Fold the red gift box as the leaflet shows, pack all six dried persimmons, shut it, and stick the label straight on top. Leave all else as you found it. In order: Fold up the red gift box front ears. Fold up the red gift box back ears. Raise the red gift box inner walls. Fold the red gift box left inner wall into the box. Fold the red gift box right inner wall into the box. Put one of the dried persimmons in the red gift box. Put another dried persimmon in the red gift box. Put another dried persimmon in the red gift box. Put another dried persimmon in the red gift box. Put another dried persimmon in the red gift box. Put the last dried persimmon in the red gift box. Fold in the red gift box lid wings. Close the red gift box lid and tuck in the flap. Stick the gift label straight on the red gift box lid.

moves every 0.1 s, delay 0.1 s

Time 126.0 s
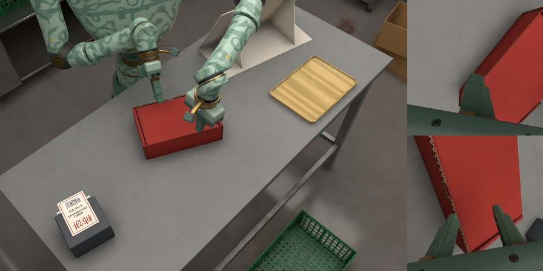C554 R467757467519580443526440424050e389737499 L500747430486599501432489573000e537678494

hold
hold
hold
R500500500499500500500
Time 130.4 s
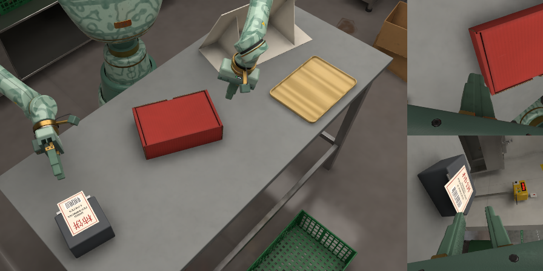C554 R404751392536528411511404474030e334695474 L523744459477597505405477521000e545675526

hold
hold
R500500501
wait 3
R501511496499495499500
R503522492498490499500
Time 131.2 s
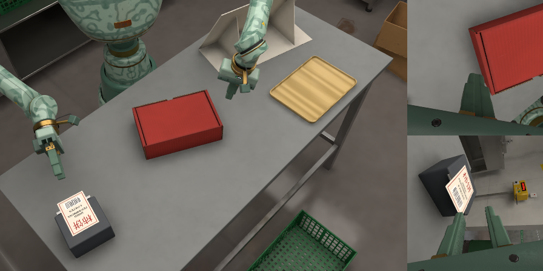C554 R404751392537527411511404475030e334695474 L523744459477597505405477521000e545675526

R505529488498488499500e519515499
R507528485498488499500e526515496
R510519483499492500500
R512509481
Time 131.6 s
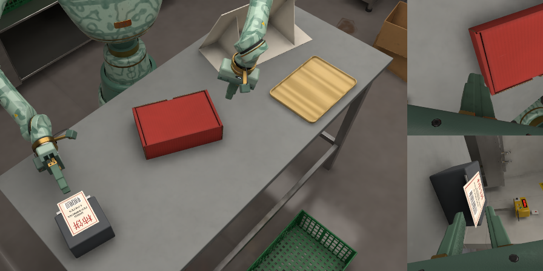C554 R406762387551524417513403480030e341701474 L523744459477597505405477521000e545675526

R511501484500499500500
R507500490
R502500495 L500500501
hold
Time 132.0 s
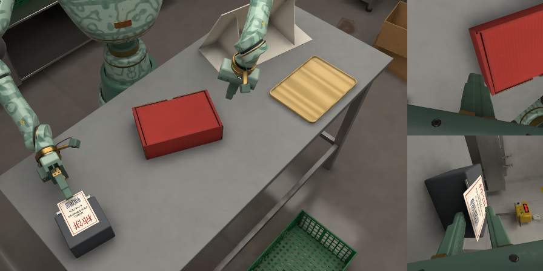C554 R410763381553524418513403480030e350703471 L523744459477597505405477521000e545675526

hold
R500499500500500500470
hold
hold
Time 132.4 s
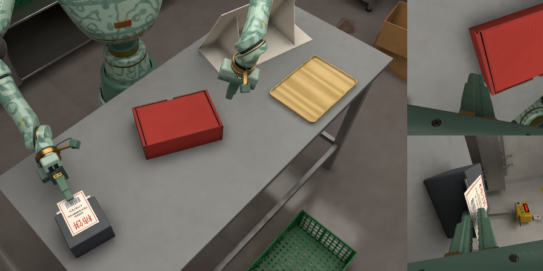C554 R410763380552524418513403480000e351703471 L523744459477597505405477521000e545675526

R500502501
hold
hold
R500501501
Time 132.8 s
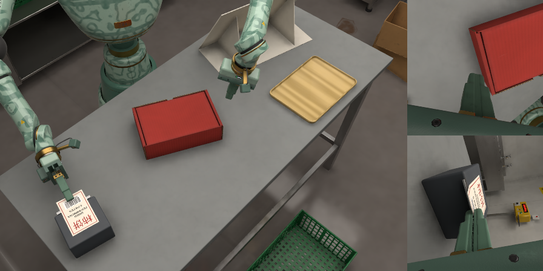C554 R410763380553523418513403481000e351703471 L523744459477597505405477521000e545675526

R499492503497500498500
R498481504493500495500
R495469508490500493500
R494462510489500493500
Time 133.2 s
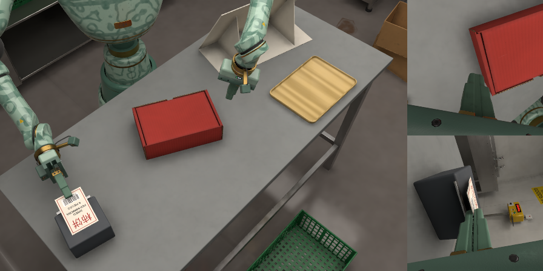C554 R410758381553515417508401487000e349703472 L523744459477597505405477521000e545675526

R494465509490500494500
R496473507492500495500
R498485504
R499494502
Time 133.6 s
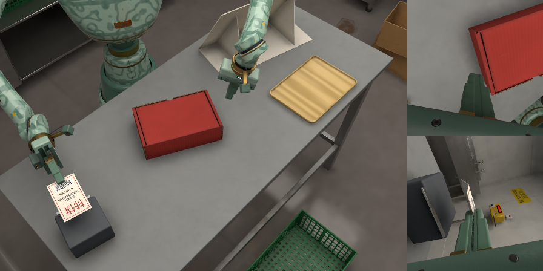C554 R408745384553501416501400499000e341701474 L523744459477597505405477521000e545675526

hold
hold
R504500514500501500500
R509500529500503500500e489504508
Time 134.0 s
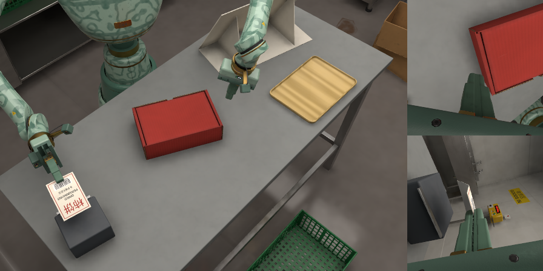C554 R408745385553500415500400500000e340701474 L523744459477597505405477521000e545675526

R514500545499506499500e487508513
R518499556499507499500
R521500565500508500500
R522500569500509500500
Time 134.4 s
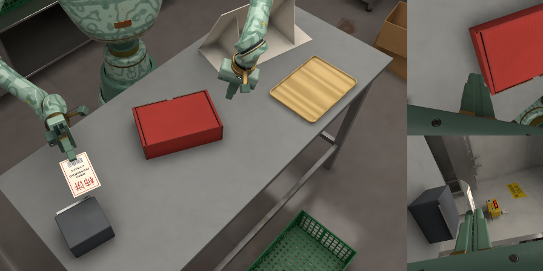C554 R414745405546500411500400500000e335704479 L523744459477597505405477521000e545675526

R524500571499509500500e508529522
R525500570500509500500e516532523
R534500565501508500500e528535524
R544500557503507501500e540537524
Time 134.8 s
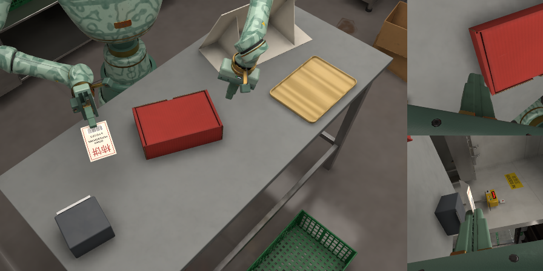C554 R424745434535502406501400499000e337716489 L523744459477597505405477521000e545675526

R557500545505504502500e553533519
R566500534507502502500e562526515
R571499527509501502500e568519514
R571499525509500503500e569512515
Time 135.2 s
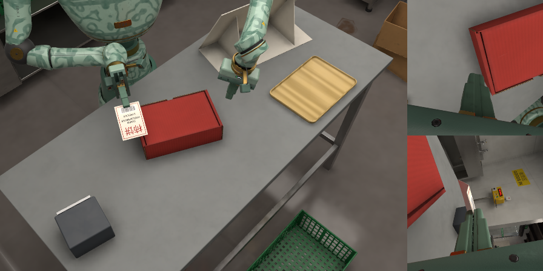C554 R449745451530510405503400491000e358729497 L523744459477597505405477521000e545675526

R567500523509499503500e565505515
R559501520508499502500e558499515 L498499499
R542508514506499501500e542497512 L489501496500500499500
R524515508504499501500e524497508 L477503491500500498500
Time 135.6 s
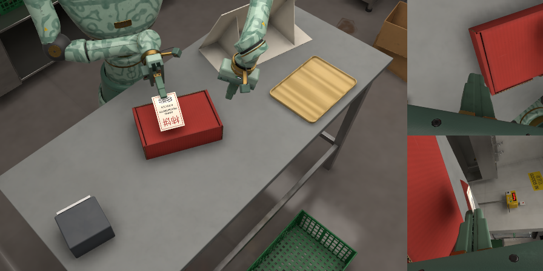C554 R475745460529522407507402479000e385732503 L522744459477597505405477521000e545675526

R509517503e510499504 L465506487499500497500
R502514501e503500502 L457507483499500497500
R499513501e500501501 L454508483499500497500
R499513502e500501502 L454508483499500497500
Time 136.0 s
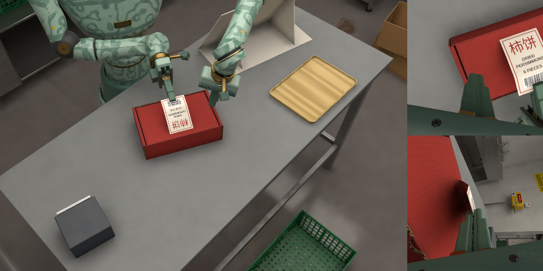C554 R479752461529524408508403477000e392731506 L507747453481598504404481521000e539676519

R499514504e500501503 L455511484499500497500
R498514505 L458513485499500497500
R498513506 L465513488
R498511505 L475510492499500499500
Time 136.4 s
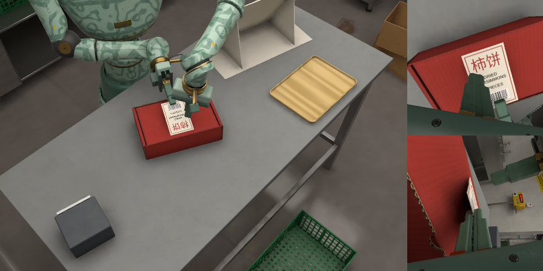C554 R479758462530524408508403477000e392732507 L489752446485599504403485521000e526678510

R499507504 L487505497499500499500
hold
L499499500
L500500500
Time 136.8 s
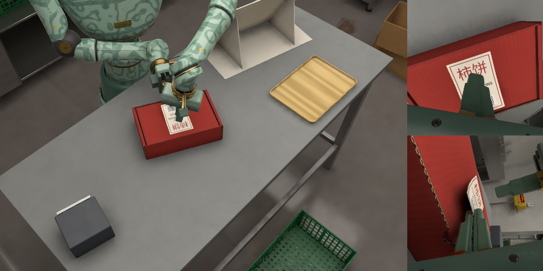C554 R479760464530524408508403477000e392732508 L485754445486599503403486521000e521680507

R500499500
hold
R500499500
R500498500
hold
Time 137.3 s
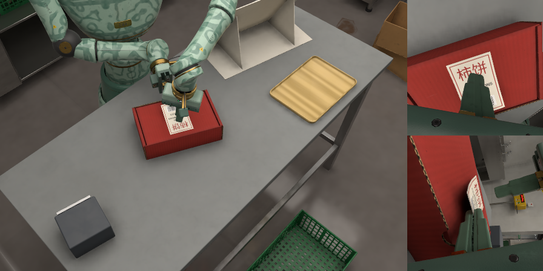C554 R479760464530524408508403477000e392732508 L485754445486599503403486521000e521680507

hold
R500500500
hold
L500504500
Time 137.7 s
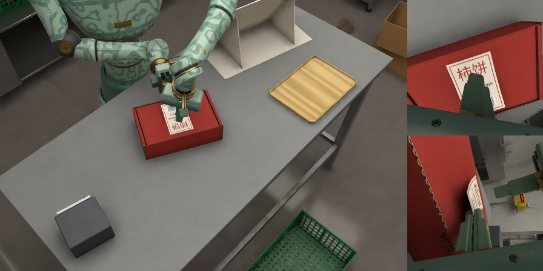C554 R479760463530524408508403477000e392732508 L485754445486599503403486521000e521680507

L500512500
L499518500
L500517500
L500513501e496504499
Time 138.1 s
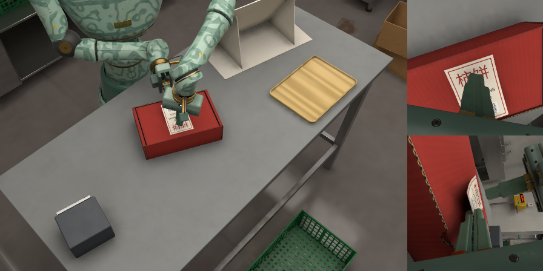C554 R479760463530524408508403477000e392732508 L485760445486599503403486521000e519683507

L500509501
L500507500
L500506500
R500498500500500500513 L500505500
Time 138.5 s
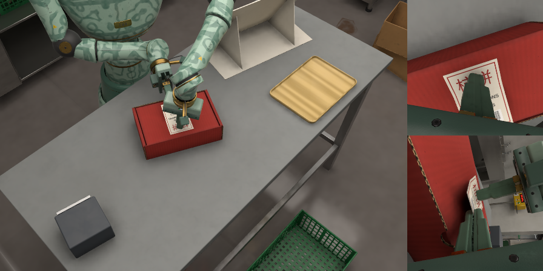C554 R479760463530524408508403477000e392732508 L485763445486599503403486521000e517684507

R499495501
R499495504
R497497507
R495497510 L500501501
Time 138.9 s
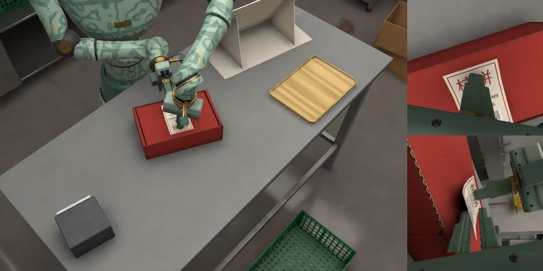C554 R478758465530524408508403477013e391732508 L485763445486599503403486521000e517685507

R490497511 L499495503
R482495507500500500509 L497491510
R472492499 L493490522
R463490492e464502489 L492496525
